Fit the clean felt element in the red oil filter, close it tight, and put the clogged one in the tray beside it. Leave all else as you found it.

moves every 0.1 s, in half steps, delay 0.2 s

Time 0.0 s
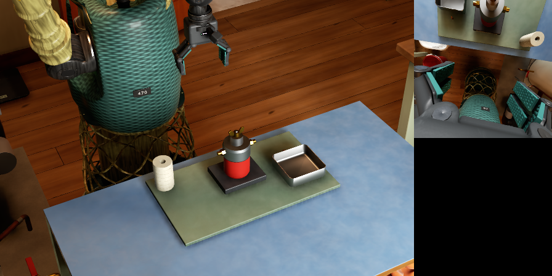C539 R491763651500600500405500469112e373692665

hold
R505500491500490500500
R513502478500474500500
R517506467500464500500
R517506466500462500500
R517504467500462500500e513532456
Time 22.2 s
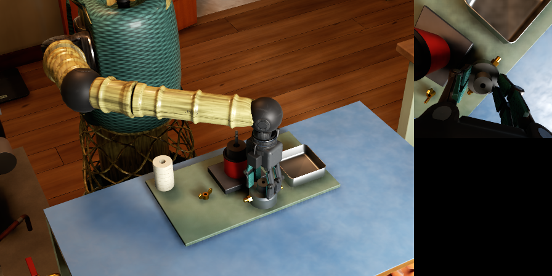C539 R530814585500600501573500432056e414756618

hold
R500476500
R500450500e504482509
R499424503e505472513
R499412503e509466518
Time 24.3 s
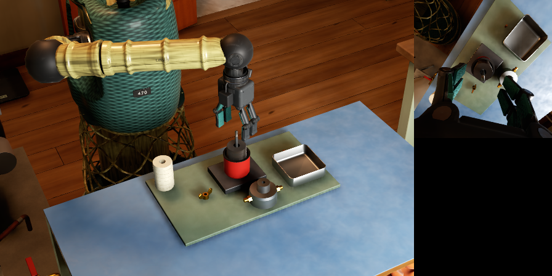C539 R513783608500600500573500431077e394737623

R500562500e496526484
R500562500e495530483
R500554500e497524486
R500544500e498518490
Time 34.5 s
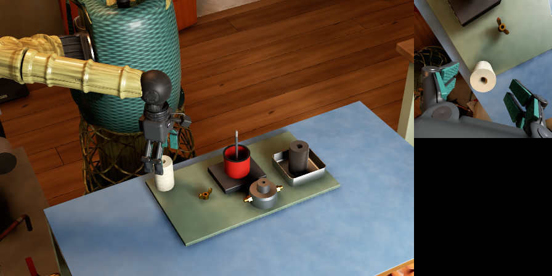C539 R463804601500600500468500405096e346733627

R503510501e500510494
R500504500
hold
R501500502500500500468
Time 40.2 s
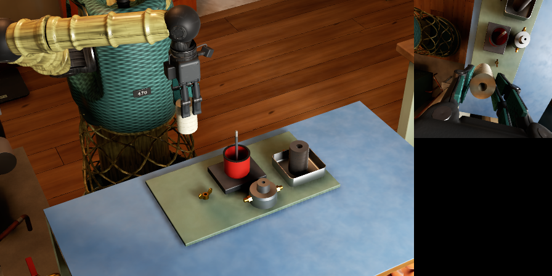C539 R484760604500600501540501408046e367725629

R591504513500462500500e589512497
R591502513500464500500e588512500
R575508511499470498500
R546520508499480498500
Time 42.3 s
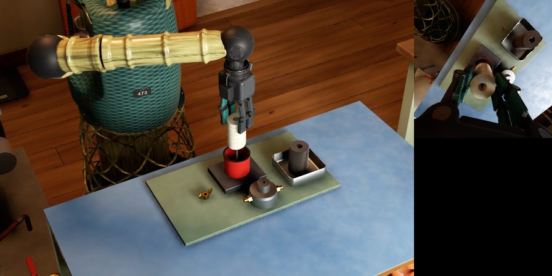C539 R513778608500600500573500432046e395735624

R501564497e496526484
R499552498e497520488
R502538499e499516492
R502528499e500512494
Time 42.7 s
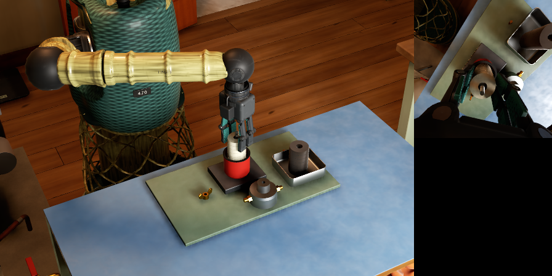C539 R513795609500600500573500432046e394741620

R502512499
R502504499
hold
hold
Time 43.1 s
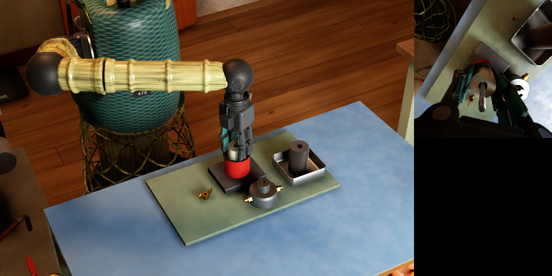C539 R513801608500600500573500432046e394744619

R502502499500500500528
hold
hold
hold
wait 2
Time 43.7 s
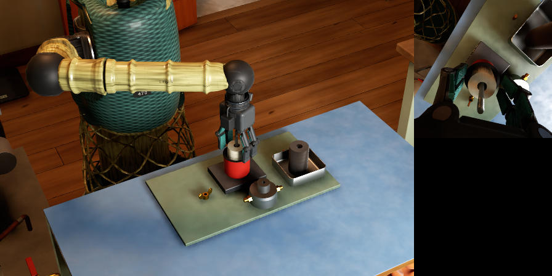C539 R514802608500600501573500432075e394744619

hold
hold
R501470502
R501440502
R499410503e503466518
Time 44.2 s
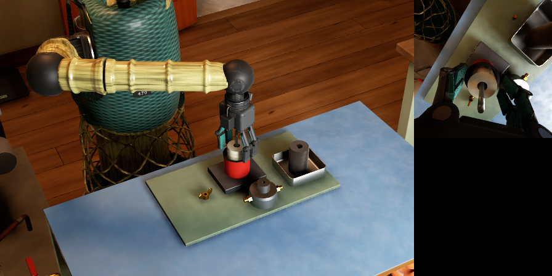C539 R514801608500600501573500432074e394744619

R503402497e510470520
R522422468e533482517
R543454440500500500497e561500513
R559492421e578520506
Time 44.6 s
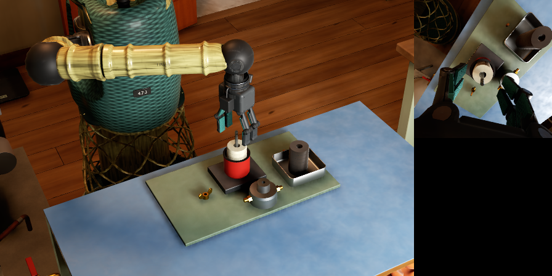C539 R514784608500600500573500432074e395737622

R561522414500500500497e583534504
R552554424e569544496
R540580443e548548490
R524598467e519548482
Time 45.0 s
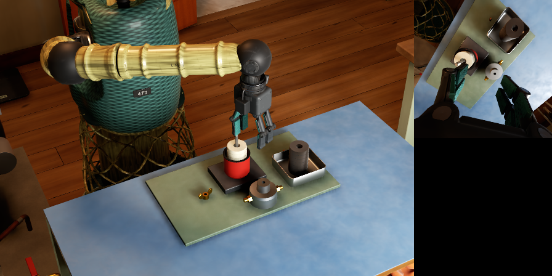C539 R524780593500600502573501432070e410740624

R509600486e498544477
R500580496e491532482
R500556500e491522488
R501528502e495512493
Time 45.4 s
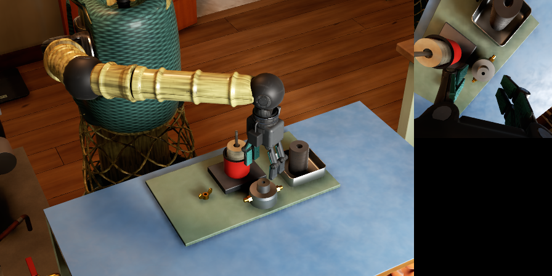C539 R530799585500600501573501432070e416750621

hold
hold
R500514500498500501492
R500530500498500501486
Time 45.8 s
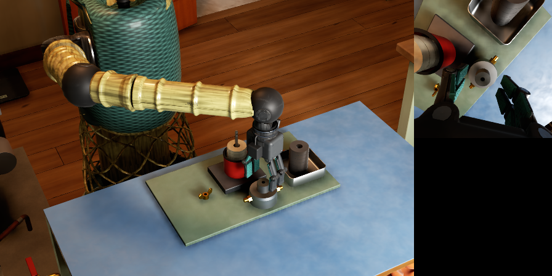C539 R530806585500600501573500432070e415753619

R500534500
R500526500
R500514500
hold
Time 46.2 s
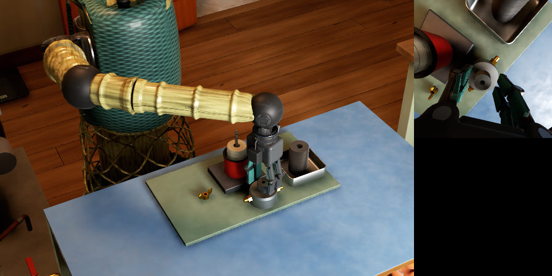C539 R530811584500600500573500432056e415755619

hold
R501498502500500500460
R501500502500500500460
R501500502500500500460
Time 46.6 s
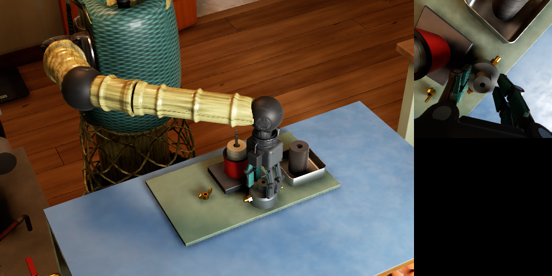C539 R530813584500600500573500432056e415755618

R500500500500500500460
R500500500500500500490
R500500500500500500490
R500500500500500500490
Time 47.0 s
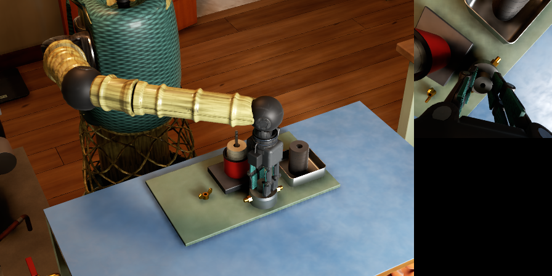C539 R530813585500600500573500432033e415755619

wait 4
R500470500e499494503
R500438500e501484508
R499408503
R501392504
R501382502e515454528
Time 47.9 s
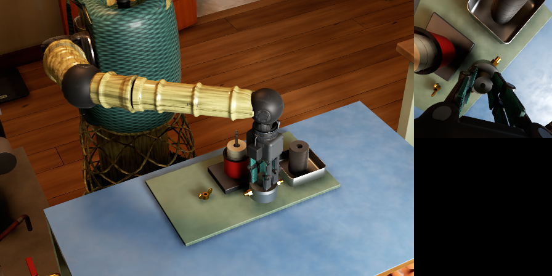C539 R530805584500600500573500432033e415754619

R499384503e514460529
R491390510500500500500e508458527
R481398527
R463424553
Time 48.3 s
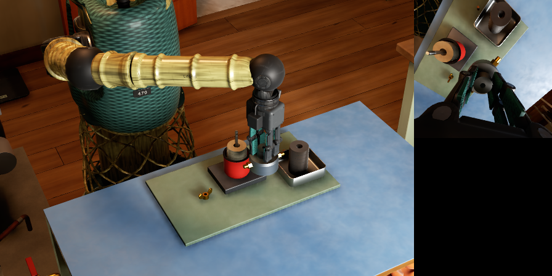C539 R530780585500600500573500432033e418744625

R446454577e425458500
R439482586e412470494
R442498581e418478494
R459516559
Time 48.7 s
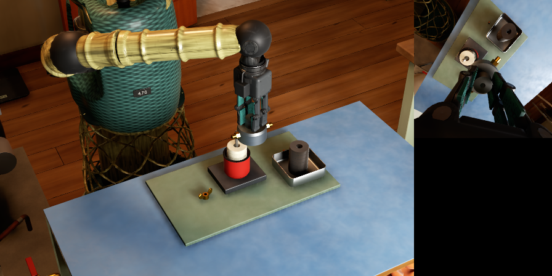C539 R521766598500600499573499432033e409734628

R476524533
R492520512
hold
hold
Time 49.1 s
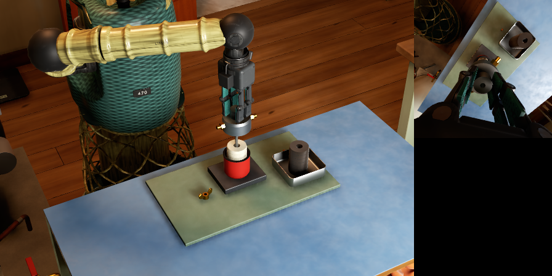C539 R513770608500600500573500432033e396731626

hold
R501514502
R501530502
R500542500e495520487
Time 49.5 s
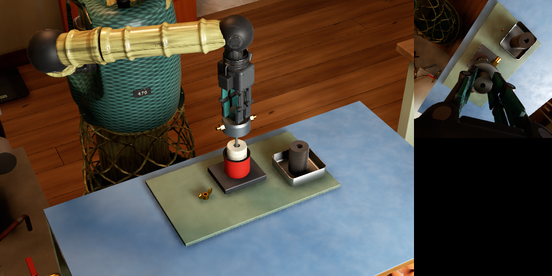C539 R513771608500600500573500432033e396731626

R500542500
R500536500
R501528502
R501524502
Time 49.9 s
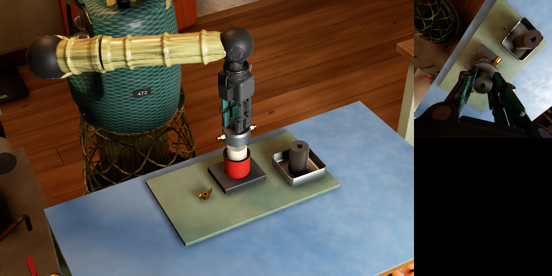C539 R513780608500600500573500432033e395735624

R500526500
R500532500e496518489
R500536500
R500532500
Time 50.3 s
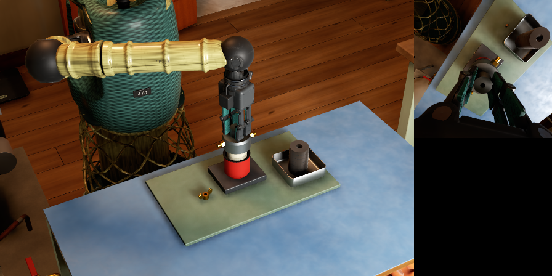C539 R513786608500600500573500432033e394736623

R500522500
hold
R500502500
hold
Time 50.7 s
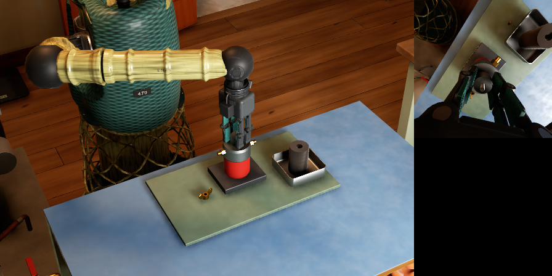C539 R513792608500600501573500432033e394740621

hold
R500504500500500500523
hold
hold
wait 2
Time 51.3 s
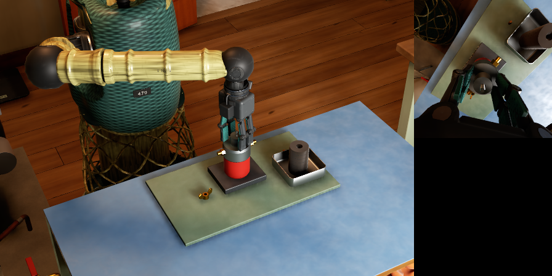C539 R513792608500600501573500432056e394740621

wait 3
R500474500
R497448499500502500505e502482510
R488430492e494478511
R474434478500504500514e482480509
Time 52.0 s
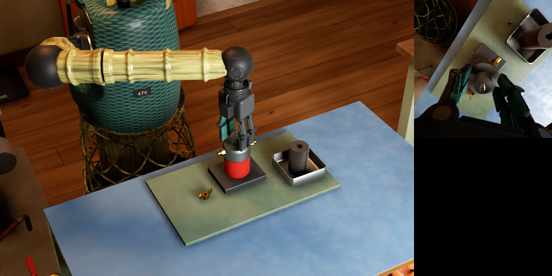C539 R513792608500600501573500432056e394739621

R452462454500508500500e462490502
R435494439500512500513e447506491
R428520432500514500500e440516485
R432536437500512500506e442522484
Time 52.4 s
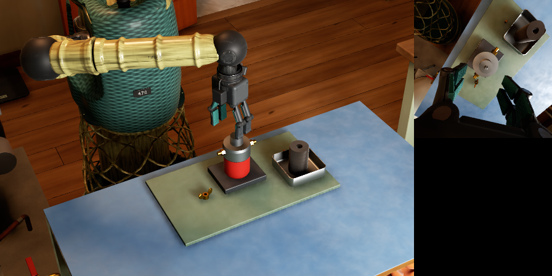C539 R509778605501600500571500430074e390735623

R449558451501510502500e452530482
R465580466e466536479
R482596481498504501500e477538479
R493600494e486538482
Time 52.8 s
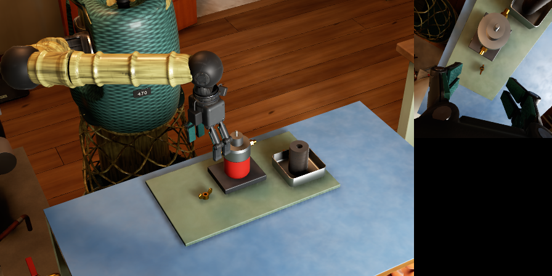C539 R494786590501600501564500423089e378740619

R500592500e493538483
R500584500e496536484
R500566500e497526488
R500544500e499518492
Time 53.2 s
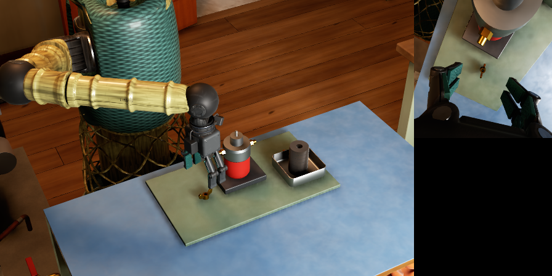C539 R491807587500600500562500422089e374748615

R501522502
R501508502
hold
hold
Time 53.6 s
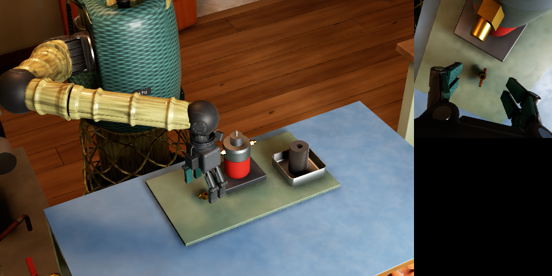C539 R491817587500600500562500422089e374753613

R501512502500500500471
R501526502500500500460
R501528502500500500460
R501520502500500500460
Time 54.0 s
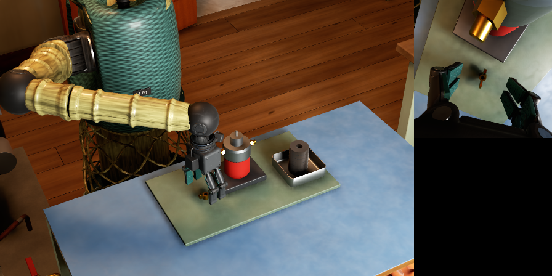C539 R491819588500600500562500422089e374753613

R499510503
R499504503500500500460
R500500500500500500470
R500500500500500500460
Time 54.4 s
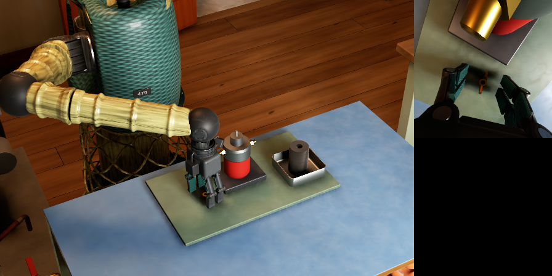C539 R491823588500600500562500422056e374754612

R500500500500500500461
hold
hold
hold
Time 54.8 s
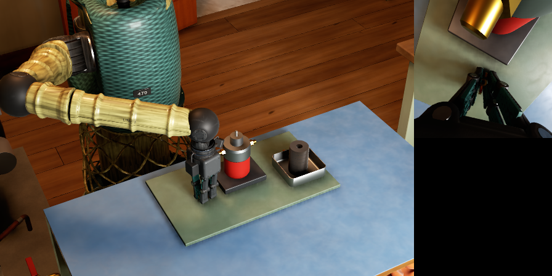C539 R491823588500600500562500422013e374754612

hold
R501474502e501496502
R501448502e500484506
R501422502e501470513
R501408502e504462516
R500402500e505460517
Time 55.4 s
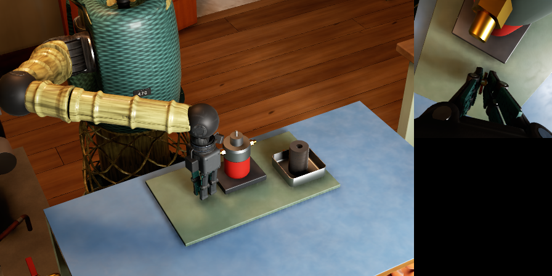C539 R491818588500600500562500422013e374753613

R501400502e507458519
R503400503e513460521
R509400507500498500500e517460521
R524414523500494500500e530464521
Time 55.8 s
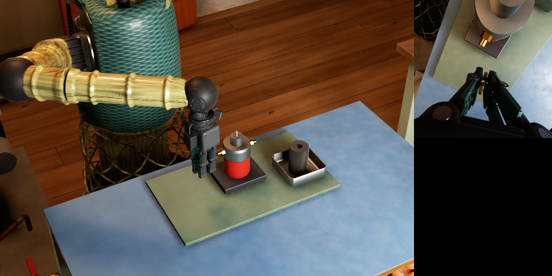C539 R491800588501600500562500422013e374745617

R544432541500492500500e544466519
R562460555501490502500e556476517
R571482565500488500500e561484513
R570500563500486500500e558494510
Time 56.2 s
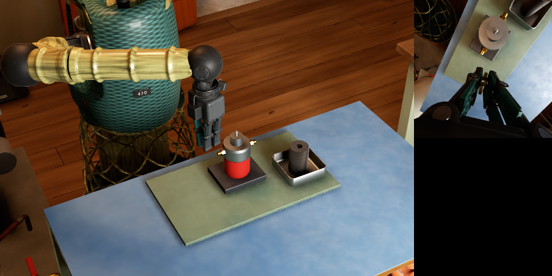C539 R495780591501600500564500424013e380737621

R561506556500488500500e550498508
R541516538
R521524522500496500500
R507518506
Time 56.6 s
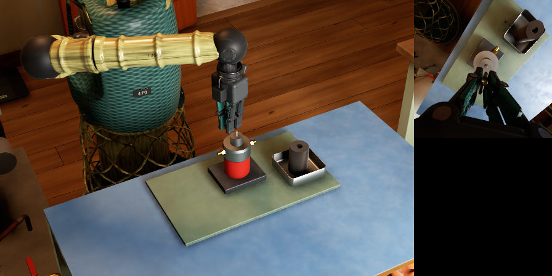C539 R510777606500600500572500430013e393734624

hold
hold
hold
R498506501
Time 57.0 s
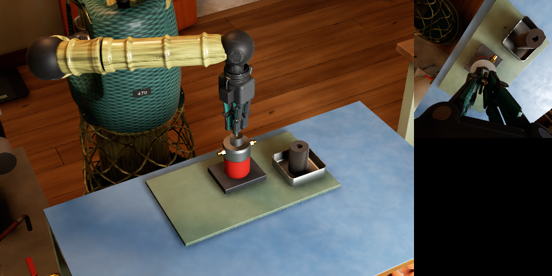C539 R513780608500600500573500432013e395735624

R498514501
R500516500
R500514500
R500512500
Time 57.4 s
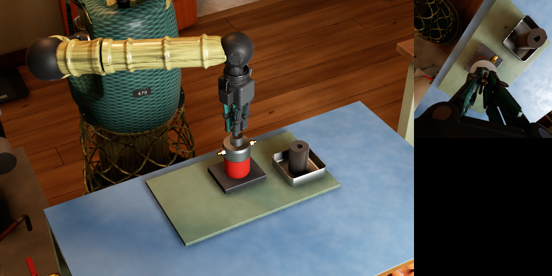C539 R513782608500600500573500432013e395735623

R500512500
hold
hold
R500502500
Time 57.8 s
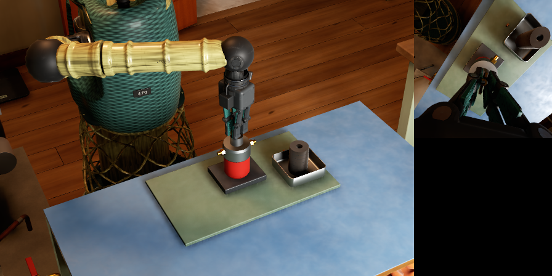C539 R513785608500600500573500432013e394736623

hold
R500502500500508500500
R500502500500544500500e498492505
R500502500500584500500
R501502502500604500500e500464522
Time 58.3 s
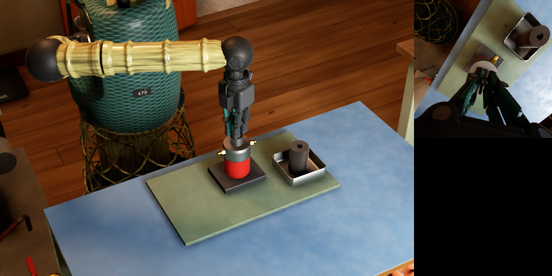C539 R513785608500600500569500427013e394736623

R501502502500612500500
R503502501500614500500e505458530
R503502501499606503537
R502502499501570502500e505476519
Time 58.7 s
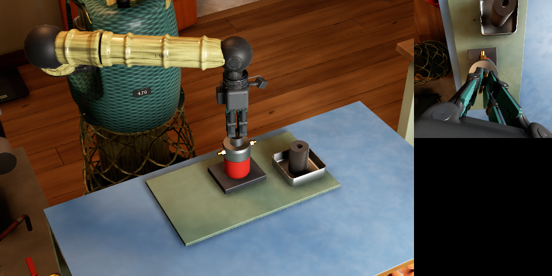C539 R513785608501600500498500400013e394729627

R500500500500528500500
hold
R501498497
R527494481500494500500
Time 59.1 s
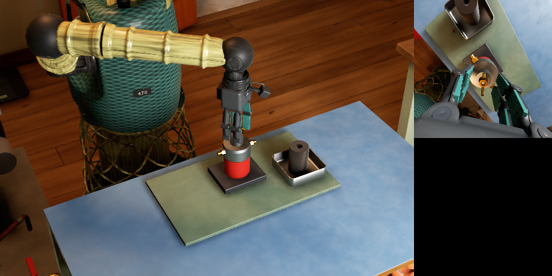C539 R513785608500600500458500409050e395724631

R548492458500490500500
R539496450500488500500e548526492
R511500453498488501500e521524487
R489498457497490499500
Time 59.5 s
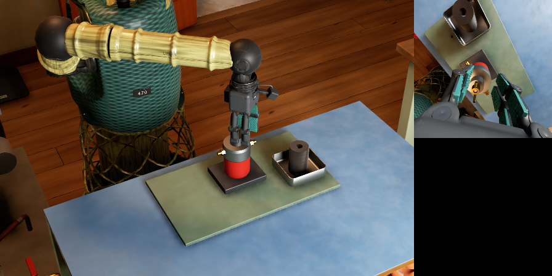C539 R519784602500600501462501408050e401726631

R480500461499490498500
R460500481500488500500
R438500507498488501500
R424498521498488501500e420490493
